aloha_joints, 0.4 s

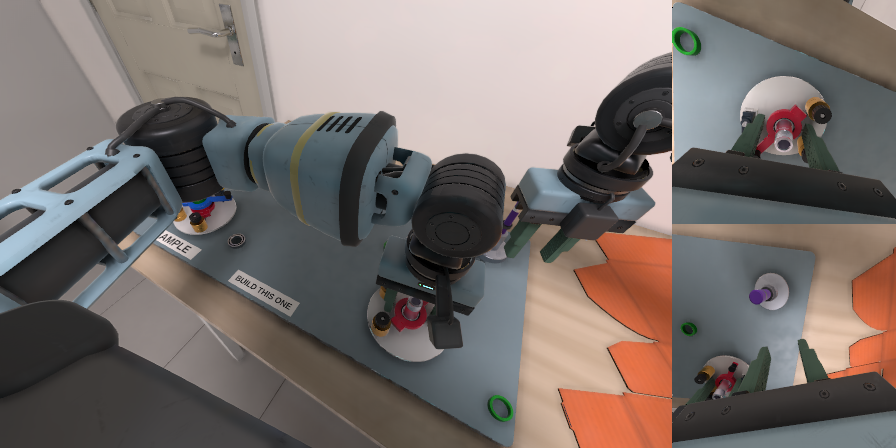R joints 126 31 -82 95 -87 98 52, 540 -138 105, 1 0 -100, 21 -98 0, 39. L joints 122 14 -88 107 89 -92 93, 422 -5 40, 0 0 -100, 0 100 0, 53. Torso joints 314. Base. Head 22 47. Camera 217 30 414, 63 26 -73, 38 -93 0
[2.123, 0.245, -1.541, 1.874, 1.551, -1.602, 1.627, 0.48, 2.196, 0.544, -1.437, 1.656, -1.522, 1.718, 0.906, 0.36, 0.314, 0.000, 0.000, 0.000, 0.386, 0.821]

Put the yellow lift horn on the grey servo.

[2.138, 0.246, -1.525, 1.875, 1.570, -1.615, 1.631, 0.48, 2.196, 0.544, -1.437, 1.656, -1.522, 1.718, 0.906, 0.36, 0.314, 0.000, 0.000, 0.000, 0.383, 0.821]
